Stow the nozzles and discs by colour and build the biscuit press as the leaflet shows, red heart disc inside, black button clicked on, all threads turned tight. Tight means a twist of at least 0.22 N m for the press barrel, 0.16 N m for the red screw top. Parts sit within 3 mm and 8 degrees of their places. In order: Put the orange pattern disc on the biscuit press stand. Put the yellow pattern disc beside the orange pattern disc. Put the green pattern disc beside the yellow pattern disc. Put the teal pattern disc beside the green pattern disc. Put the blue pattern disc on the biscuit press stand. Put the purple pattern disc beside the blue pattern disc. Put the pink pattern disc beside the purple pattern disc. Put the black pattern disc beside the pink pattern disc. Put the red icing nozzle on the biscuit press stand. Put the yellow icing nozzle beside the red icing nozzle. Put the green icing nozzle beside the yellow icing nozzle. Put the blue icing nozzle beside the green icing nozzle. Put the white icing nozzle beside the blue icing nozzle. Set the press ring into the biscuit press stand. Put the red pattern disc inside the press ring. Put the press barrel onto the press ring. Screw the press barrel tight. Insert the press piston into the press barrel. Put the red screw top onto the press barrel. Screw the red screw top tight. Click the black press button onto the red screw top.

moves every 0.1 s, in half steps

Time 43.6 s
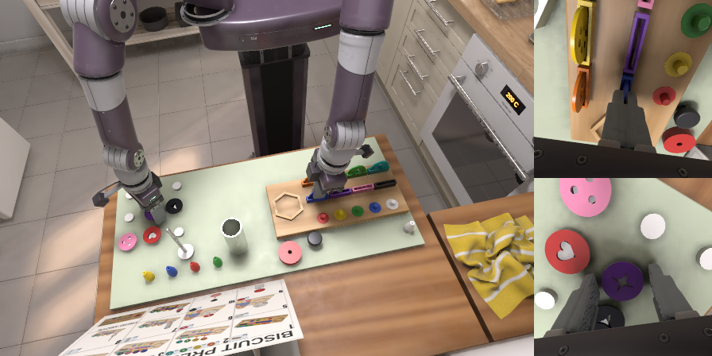C558 R413689342492599491425500567050e429568373 L521679347486599498519501402010e536560381

L502502501
hold
R500494503 L502494501
R505478504503506497500 L502480504
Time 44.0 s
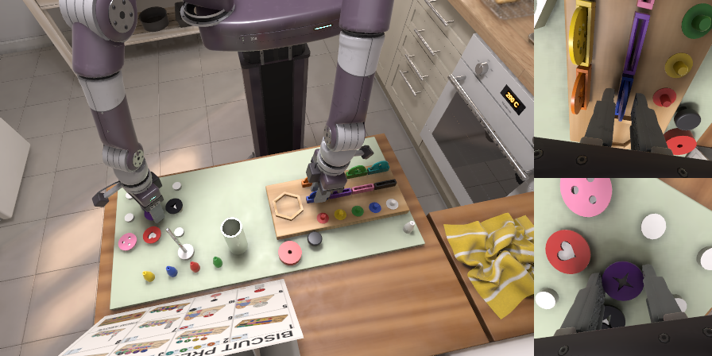C558 R413689342493599491425501566045e429568373 L521679347486599498519501402022e536561381

R513460503505512491500 L502462504
R537446506506518484500 L499446504502498501500
R566440512508524475500 L496440505505490504500
R602442513512530468500 L493450505514474512500
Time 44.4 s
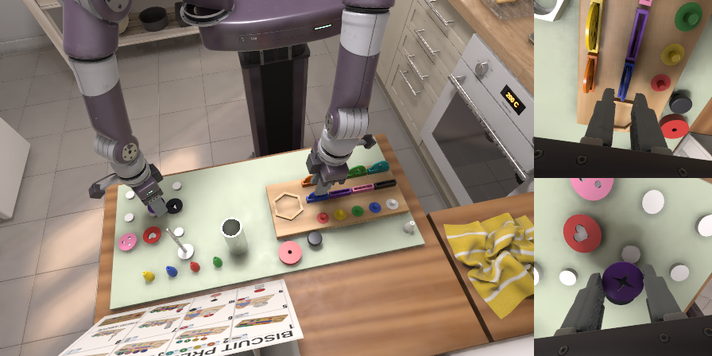C558 R420678343502600495435505576045e431558374 L521669347485599499522502403022e537552383

R630452514513534464500 L490464505524456518500
R643458515514538462500 L488470505530446520500
R646462514515538461500 L485470505530444523500
R646466514514538459500 L484470507530442523500
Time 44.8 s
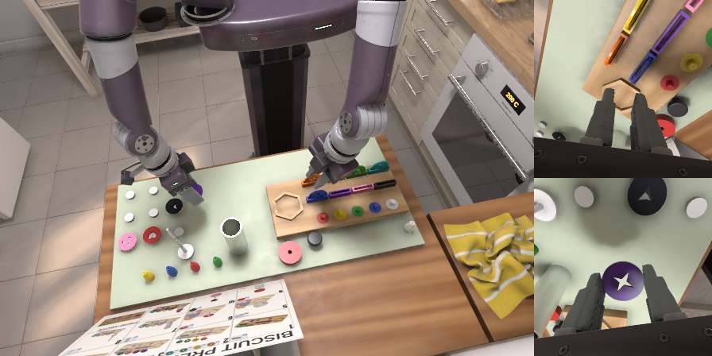C558 R445670345524597501457510590045e441551374 L518662347472596508550522416022e541550383

R647468516514538459500 L482470506530442523500
R647472516514538459500 L483468504530444523500
R647476513514538459500 L482468503530444523500
R641478510513536461500 L482470503530444523500
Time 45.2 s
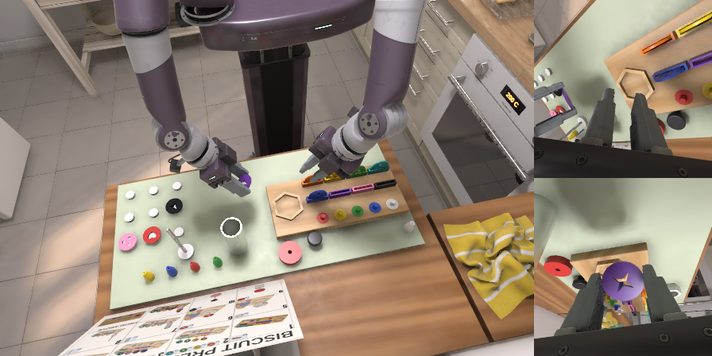C558 R480664348553585499491507599045e452551376 L514655348450586512575550457022e546549382

R628480510511534465500 L483474501527446523500
R596490508507524474500 L486484501521458518500
R559496505503514484500 L489494501514474512500
R529498503502508491500 L493500502508488507500
